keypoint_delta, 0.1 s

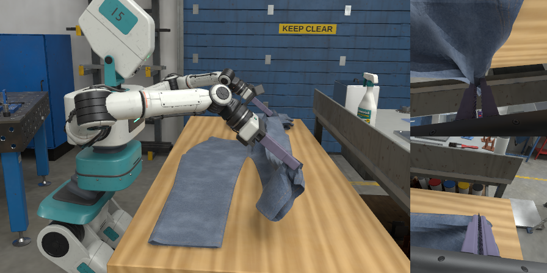R 232 317 934, 77 63 -10, -12 0 -99, 4. L 300 342 1724, 77 63 2, -3 0 100, 10. Base. Camera 517, 0 26 97, 100 -1 0

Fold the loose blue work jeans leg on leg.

R484495500499500497501500506 L488496503503498494502498503 B500500500
